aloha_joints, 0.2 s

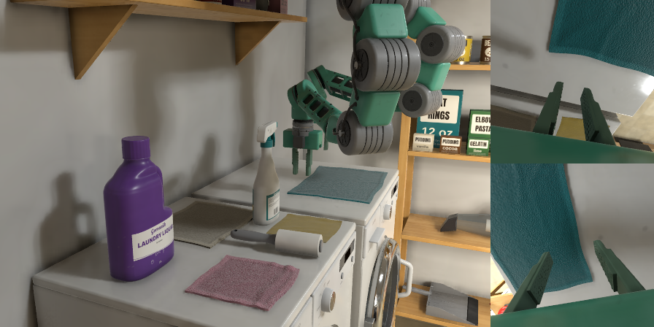R joints 20 -48 52 99 138 132 22, 285 -313 113, 0 12 -99, 100 2 1, 70. L joints -50 -25 37 90 46 -128 7, 242 -53 81, 0 0 -100, -100 -2 0, 30. Torso joints 525. Base. Camera -215 1291 471, 42 -87 -24, -90 -43 -1
[-0.873, -0.436, 0.646, 1.573, 0.800, -2.238, 0.123, 0.29, 0.356, -0.839, 0.899, 1.725, 2.416, 2.297, 0.383, 0.67, 0.525, 0.000, 0.000, 0.000]

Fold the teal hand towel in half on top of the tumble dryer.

[-0.878, -0.353, 0.645, 1.484, 0.789, -2.220, 0.117, 0.29, 0.488, -0.760, 0.896, 1.626, 2.399, 2.243, 0.273, 0.67, 0.524, 0.000, 0.000, 0.000]
